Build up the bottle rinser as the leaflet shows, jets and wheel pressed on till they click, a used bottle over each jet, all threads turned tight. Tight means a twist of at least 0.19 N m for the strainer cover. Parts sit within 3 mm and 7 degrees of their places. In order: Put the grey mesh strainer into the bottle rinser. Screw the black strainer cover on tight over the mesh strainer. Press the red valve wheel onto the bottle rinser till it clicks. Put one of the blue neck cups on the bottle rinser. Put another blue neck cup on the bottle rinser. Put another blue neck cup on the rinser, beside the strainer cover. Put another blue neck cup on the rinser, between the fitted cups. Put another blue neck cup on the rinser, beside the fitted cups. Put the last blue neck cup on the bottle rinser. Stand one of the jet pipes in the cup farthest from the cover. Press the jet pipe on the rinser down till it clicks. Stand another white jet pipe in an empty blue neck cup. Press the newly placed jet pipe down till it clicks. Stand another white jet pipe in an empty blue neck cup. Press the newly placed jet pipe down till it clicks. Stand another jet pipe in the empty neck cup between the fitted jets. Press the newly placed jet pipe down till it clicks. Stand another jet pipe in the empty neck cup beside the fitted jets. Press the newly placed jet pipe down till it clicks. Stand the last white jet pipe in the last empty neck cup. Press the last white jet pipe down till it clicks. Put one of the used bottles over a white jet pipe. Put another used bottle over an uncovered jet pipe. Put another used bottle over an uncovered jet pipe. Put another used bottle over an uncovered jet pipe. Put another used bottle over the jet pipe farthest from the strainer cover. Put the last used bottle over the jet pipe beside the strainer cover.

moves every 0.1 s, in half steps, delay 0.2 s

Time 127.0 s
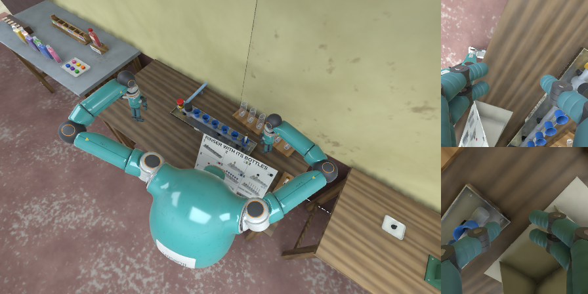C561 R569757389500600501529501404028t500477645i512522647m488522646e611697327 L403727423500600500517500599056t500537645i512464647m488464647e359680363

R574514421498456501500t500505499i500496499m500497499
R572512422497454499500t500501500i500499500m500499500
R572512422499454498500
R571512424500456500500
R567512429500458500500i500501500
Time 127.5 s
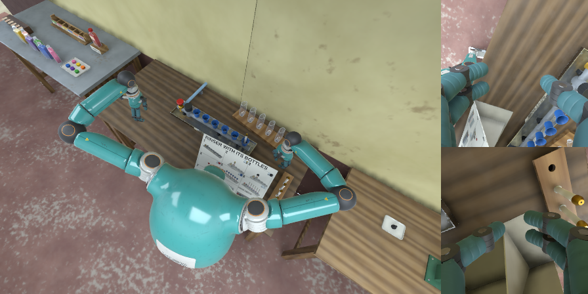C561 R588761368500600501565500424021t500481645i512518646m488519646e619695299 L403727422500600500517500599056t500537645i512464647m488464647e359681363

R552510444500466500500
R536506461499476498500
R519502481499488498500
R506500495
R500500500498500501500
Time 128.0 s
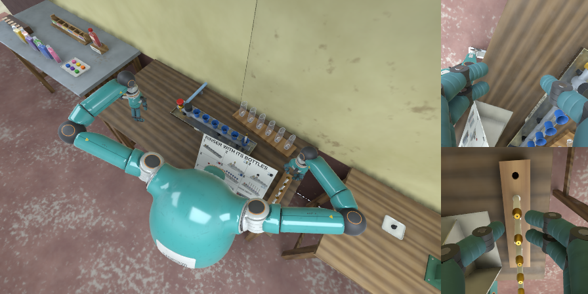C561 R601763355500600501583500444022t500480645i512519647m488520646e618692283 L403727422500600500517500599056t500537645i512464647m488464647e359681363

hold
R500500500500500500500
R500502500
R498514501
R495526503
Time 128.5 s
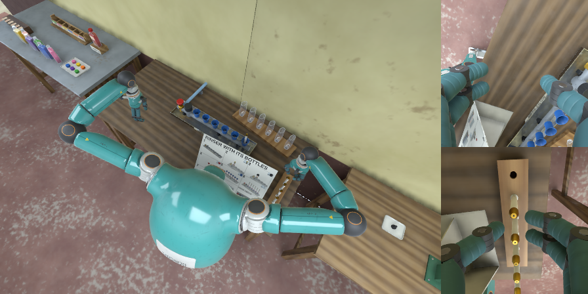C561 R601763355500600500583500444022t500480645i512519647m488520646e618692283 L403727422500600500517500599056t500537645i512464647m488464647e359681363

R495538503
R496542502t500504500i500496500m500496500
R498540501t500505500i500495500
R500532500t500505500i500495500m500495500
R500518500t500505500i500495500m500495500
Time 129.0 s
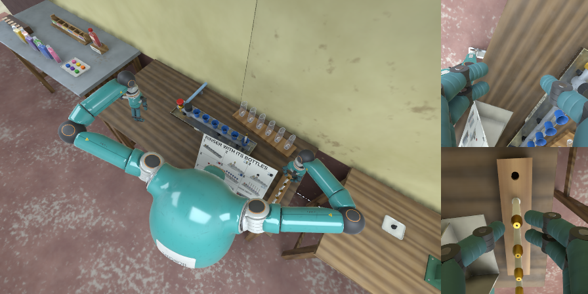C561 R600772355500600500583500444017t500483645i512517647m488517646e619695285 L403727422500600500517500599056t500537645i512464647m488464647e359681363

Rt500505500i500495500m500495500
Ri500495500m500495500
Rt500502499i500498499m500498499
hold
Rt500503499i500498499m500498499
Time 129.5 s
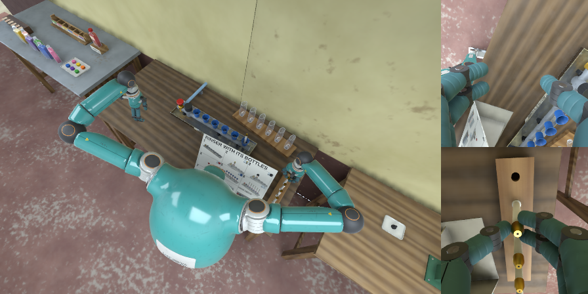C561 R600774355500600500583500444007t500488646i512511647m488512647e619696286 L403727422500600500517500599056t500537645i512464647m488464647e359681363

hold
hold
R500480500
R500456500
R500428500
R500410500e492468489
